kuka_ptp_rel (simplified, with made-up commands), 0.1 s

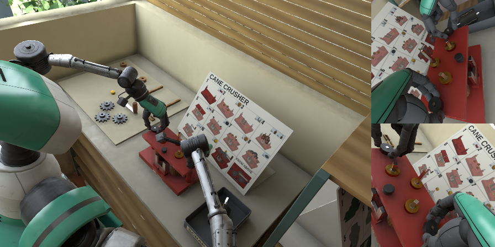R joints 114 70 -95 126 77 -61 35, 491 -176 135, -1 0 -100, 91 42 -1, 21, tips 16 29 124, 24 64 125, 6 66 125, -10 41 57, -21 41 52. L joints 117 43 -101 107 100 -50 2, 511 29 136, -1 1 -100, -50 87 1, 22, tips 17 -28 124, 24 -65 125, 6 -65 125, -10 -41 57, -22 -41 51. Torso joints 180. Base. Camera 9 -489 846, 59 44 -68, 66 -74 9

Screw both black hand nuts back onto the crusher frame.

R: PTP_REL {A1 0.43, A2 -3.07, A3 -0.19, A4 0.64, A5 -3.88, A6 -7.07, A7 13.33}
R: GRIP(6.0)
L: PTP_REL {A1 -3.63, A2 -2.49, A3 4.34, A4 -5.26, A5 4.89, A6 -6.28, A7 -13.67}
L: GRIP(6.9)
